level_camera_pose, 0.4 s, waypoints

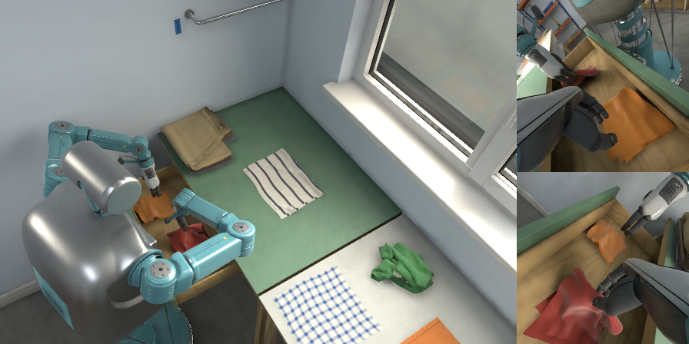R -250 1457 873, 17 94 -30, -47 34 82, 0, tips 15 39 124, 20 53 125, 4 54 125. L -406 1450 1051, -12 98 16, -56 -20 80, 31, tips 15 -24 124, 21 -69 125, 4 -70 125. Base. Camera 2218, 3 78 62, 100 -3 0
R438864468517594470453534582000t500500500i500500500m500500500 L399862513488598516444480580031t500500500i500500500m500500500 B500500500

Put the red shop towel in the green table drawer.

R435869472518594469454535581000t501514495i500492497m500496498 L399862513489598516444480580031i501500500m500499500
